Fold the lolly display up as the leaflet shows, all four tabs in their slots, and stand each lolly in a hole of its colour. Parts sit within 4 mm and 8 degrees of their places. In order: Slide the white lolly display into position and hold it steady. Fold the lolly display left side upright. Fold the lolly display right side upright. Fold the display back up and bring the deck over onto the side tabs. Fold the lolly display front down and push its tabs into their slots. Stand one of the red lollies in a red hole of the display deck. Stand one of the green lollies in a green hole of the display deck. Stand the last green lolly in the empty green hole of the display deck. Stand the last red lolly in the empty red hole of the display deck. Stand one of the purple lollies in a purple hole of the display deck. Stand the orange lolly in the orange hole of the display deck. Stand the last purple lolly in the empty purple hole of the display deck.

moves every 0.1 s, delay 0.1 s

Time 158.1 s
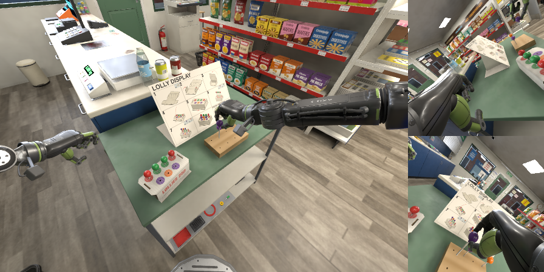C546 R515602364474591531442459570010t515529624i515564625m507544565r490541558l479540552e598535294 L399615339518593533456538419028t516483607i516423608m506456574r490459566l478461559e370583230

R456499471500492500500
R453506469500492500500m500501499l500501499
R453506469500492500500r500501499e474505515
R453506468500491501500e471505515
R454507469500491501500
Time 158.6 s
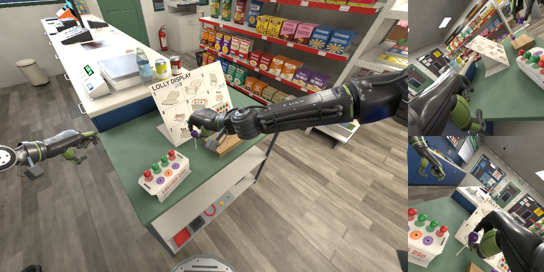C546 R489602349470592527432460561010t515529624i515565625m507545563r490542556l478542551e587533300 L399615339518593533456538419028t516483607i516423608m506456574r490459566l478461559e370582230

R462516474500493500500
R471525480500495500500
R484522488500497501500
R496513495
hold
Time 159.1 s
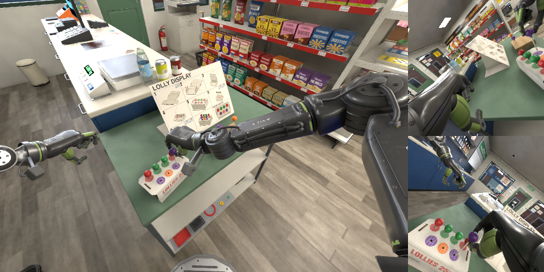C546 R473613338467592524426460554010t515529624i515565625m507545563r490542556l478542551e575543306 L399615339518593533456538419028t516483607i516423608m506456574r490459566l478461559e371582230

R502500499
hold
hold
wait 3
R498500499
R495500498
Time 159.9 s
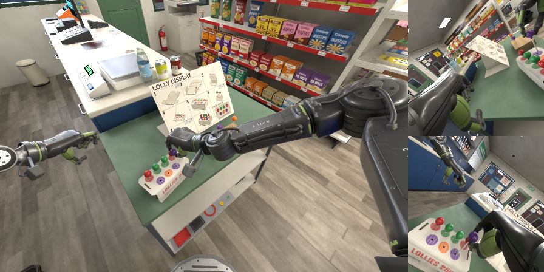C546 R473613338467591524426459554010t515529624i515565625m507545563r490542556l478542551e575545306 L399615339518593533456538419028t516483607i516423608m506456574r490459566l478461559e371582230

R496500498
R499500499
hold
hold
hold
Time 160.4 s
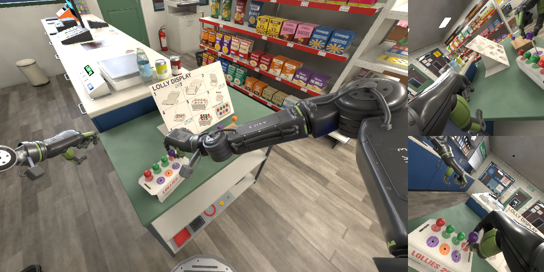C546 R472614338467591524426459554010t515529624i515565625m507545563r490542556l478542551e574546307 L399615339518593533456538419028t516483607i516423608m506456574r490459566l478461559e371582230

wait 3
R502499500
R502500500
hold
R501501499
hold
R501501499
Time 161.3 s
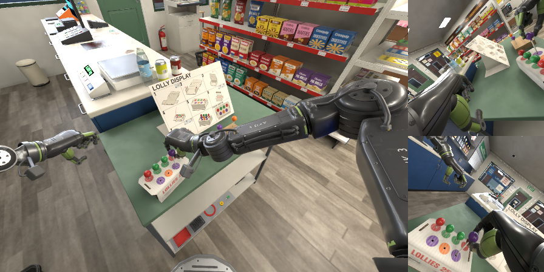C546 R472615339467591524426459554010t515529624i515565625m507545563r490542556l478542551e574546307 L399615339518593533456538419028t516483607i516423608m506456574r490459566l478461559e371582230

R501502499
R501503499
R501503499
R501502499
hold
